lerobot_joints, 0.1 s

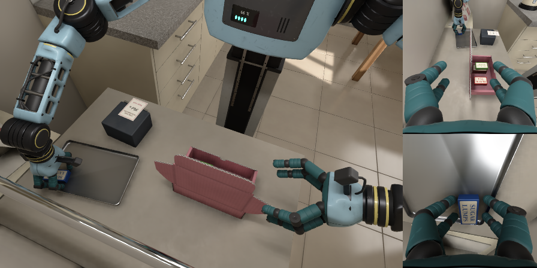R joints 69 42 -98 50 83 -63 -7, 560 -422 24, 4 -14 -99, 95 32 -1, 46, tips 19 -31 131, 19 31 131, -19 31 131, -19 -31 131. L joints 67 65 -76 97 138 -61 12, 473 147 261, -2 -87 -50, -100 0 3, 80, tips 19 48 131, 19 -48 131, -19 -48 131, -19 48 131. Torso joints 732. Base. Camera 684 50 666, -56 -17 -81, -37 93 5
{"right_j1.pos": 69.3, "right_j2.pos": 42.4, "right_j3.pos": -97.8, "right_j4.pos": 49.6, "right_j5.pos": 83.2, "right_j6.pos": -62.5, "right_j7.pos": -6.8, "right_grip.pos": 41, "right_thumb_x.pos": 18.5, "right_thumb_y.pos": -31.4, "right_thumb_z.pos": 130.8, "right_index_x.pos": 18.6, "right_index_y.pos": 30.6, "right_index_z.pos": 131.1, "right_middle_x.pos": -18.6, "right_middle_y.pos": 31.0, "right_middle_z.pos": 130.8, "right_ring_x.pos": -18.6, "right_ring_y.pos": -30.7, "right_ring_z.pos": 130.8, "left_j1.pos": 66.7, "left_j2.pos": 64.8, "left_j3.pos": -76.2, "left_j4.pos": 97.0, "left_j5.pos": 138.4, "left_j6.pos": -60.7, "left_j7.pos": 12.3, "left_grip.pos": 72, "left_thumb_x.pos": 18.6, "left_thumb_y.pos": 48.1, "left_thumb_z.pos": 131.2, "left_index_x.pos": 18.6, "left_index_y.pos": -48.2, "left_index_z.pos": 130.8, "left_middle_x.pos": -18.6, "left_middle_y.pos": -48.4, "left_middle_z.pos": 131.3, "left_ring_x.pos": -18.6, "left_ring_y.pos": 47.7, "left_ring_z.pos": 131.4, "t1.pos": 731.8, "forward.pos": 0.0, "left.pos": 0.0, "turn_left.pos": 0.0}

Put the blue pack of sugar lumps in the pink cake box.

{"right_j1.pos": 69.2, "right_j2.pos": 42.3, "right_j3.pos": -97.8, "right_j4.pos": 49.3, "right_j5.pos": 83.3, "right_j6.pos": -62.5, "right_j7.pos": -7.0, "right_grip.pos": 40, "right_thumb_x.pos": 18.5, "right_thumb_y.pos": -29.0, "right_thumb_z.pos": 130.9, "right_index_x.pos": 18.6, "right_index_y.pos": 28.2, "right_index_z.pos": 131.2, "right_middle_x.pos": -18.6, "right_middle_y.pos": 30.5, "right_middle_z.pos": 130.9, "right_ring_x.pos": -18.6, "right_ring_y.pos": -28.3, "right_ring_z.pos": 130.9, "left_j1.pos": 66.7, "left_j2.pos": 64.8, "left_j3.pos": -76.2, "left_j4.pos": 97.0, "left_j5.pos": 138.4, "left_j6.pos": -60.7, "left_j7.pos": 12.3, "left_grip.pos": 72, "left_thumb_x.pos": 18.6, "left_thumb_y.pos": 48.4, "left_thumb_z.pos": 130.4, "left_index_x.pos": 18.6, "left_index_y.pos": -48.5, "left_index_z.pos": 130.8, "left_middle_x.pos": -18.6, "left_middle_y.pos": -48.3, "left_middle_z.pos": 131.3, "left_ring_x.pos": -18.6, "left_ring_y.pos": 47.8, "left_ring_z.pos": 131.4, "t1.pos": 731.8, "forward.pos": 0.2, "left.pos": -0.1, "turn_left.pos": 0.0}
